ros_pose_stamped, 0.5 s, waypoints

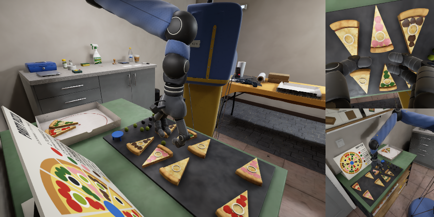R 750 -3 67, -1 -3 -100, -56 -83 3, 36, tips 0 -30 158, 15 29 160, -15 28 160. Base. Camera 1193 135 394, -85 -32 -41, -36 93 2
pose: {position: {x: 0.7504, y: -0.0026, z: 0.0666}, orientation: {x: 0.957, y: -0.291, z: -0.001, w: 0.015}}
gripper: {position: 0.0363}
thumb: {thumb_x: 0.0000, thumb_y: -0.0301, thumb_z: 0.1585}
index: {index_x: 0.0152, index_y: 0.0289, index_z: 0.1601}
middle: {middle_x: -0.0152, middle_y: 0.0285, middle_z: 0.1599}
base: {forward: 0.0000, left: 0.0000, turn_left: 0.000}

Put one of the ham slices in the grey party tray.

pose: {position: {x: 0.7456, y: 0.1866, z: 0.0673}, orientation: {x: 0.975, y: -0.220, z: 0.002, w: 0.011}}
gripper: {position: 0.0365}
thumb: {thumb_x: 0.0000, thumb_y: -0.0306, thumb_z: 0.1583}
index: {index_x: 0.0152, index_y: 0.0290, index_z: 0.1600}
middle: {middle_x: -0.0152, middle_y: 0.0290, middle_z: 0.1597}
